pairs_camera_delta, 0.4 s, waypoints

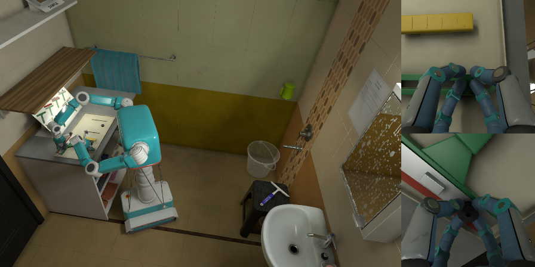R -1078 109 1989, -8 73 68, -20 66 -73, 19, tips 0 -16 122, 16 0 122, 0 17 122, -16 0 122. L -879 96 2016, 2 21 98, 82 -56 10, 12, tips 0 13 123, 13 0 123, 0 -12 123, -12 0 123. Base. Camera 1541, 7 -73 -68

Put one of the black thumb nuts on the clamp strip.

R: position x=+0 y=-2 z=-2 rotation rx=+0.0 ry=-0.1 rz=-0.1 grip=-4 thumb thumb_x=+0 thumb_y=-1 thumb_z=+0 index index_x=+1 index_y=+0 index_z=+0 middle middle_x=+0 middle_y=+1 middle_z=+0 ring ring_x=-1 ring_y=+0 ring_z=+0 | L: position x=+0 y=+3 z=+2 rotation rx=-0.2 ry=+0.1 rz=-0.1 grip=+8 thumb thumb_x=+0 thumb_y=+0 thumb_z=+0 index index_x=+0 index_y=+0 index_z=+0 middle middle_x=+0 middle_y=-8 middle_z=+3 ring ring_x=-9 ring_y=+0 ring_z=+3 | base forward=+0 left=+0 turn_left=+0.0
